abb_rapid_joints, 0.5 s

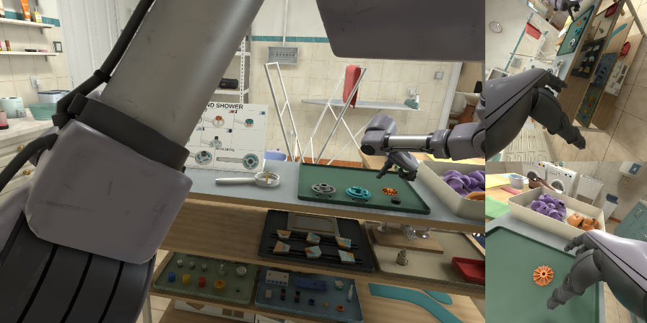R joints -14 32 91 -3 -96 149, 277 -594 78, 23 -23 -95, -76 -66 -3, 67, tips 15 -11 124, 25 100 125, 5 44 75, -11 40 66, -27 38 60. L joints -12 35 110 -111 63 102, 379 220 182, 32 -2 -95, -23 97 -10, 96, tips 15 12 123, 26 -105 124, 5 -106 125, -16 -106 122, -40 -102 103. Torso joints 647. Base. Camera -176 425 459, 75 -57 -33, -59 -80 3
T_ROB_R: MoveAbsJ [-14.2,32.5,91.4,-2.7,-95.6,148.7], vmax, fine, tool0;
T_ROB_R: g_MoveTo 67.4;
T_ROB_R: Set_thumb [15.1,-10.7,123.5];
T_ROB_R: Set_index [25.3,99.6,125.3];
T_ROB_R: Set_middle [5.0,43.9,74.6];
T_ROB_R: Set_ring [-11.3,39.9,66.0];
T_ROB_R: Set_little [-27.0,37.6,59.5];
T_ROB_L: MoveAbsJ [-12.0,35.3,109.5,-110.5,63.0,101.8], vmax, fine, tool0;
T_ROB_L: g_MoveTo 96.0;
T_ROB_L: Set_thumb [15.1,12.0,123.1];
T_ROB_L: Set_index [25.9,-105.5,124.4];
T_ROB_L: Set_middle [5.0,-106.3,125.3];
T_ROB_L: Set_ring [-16.1,-106.4,121.7];
T_ROB_L: Set_little [-39.7,-102.1,103.2];
Set_torso [646.7];
Set_base [0.0,0.0,0.0];

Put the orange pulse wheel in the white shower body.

T_ROB_R: MoveAbsJ [-14.3,33.9,89.9,-3.3,-89.4,143.1], vmax, fine, tool0;
T_ROB_R: g_MoveTo 42.1;
T_ROB_R: Set_thumb [15.2,7.2,124.3];
T_ROB_R: Set_index [24.1,84.6,125.7];
T_ROB_R: Set_middle [5.0,43.9,74.5];
T_ROB_R: Set_little [-26.8,37.9,60.0];
T_ROB_L: Set_thumb [15.0,11.9,123.1];
T_ROB_L: Set_index [25.9,-105.4,124.4];
T_ROB_L: Set_middle [5.0,-106.2,125.3];
T_ROB_L: Set_little [-39.7,-102.0,103.2];
Set_base [0.1,0.2,0.0];
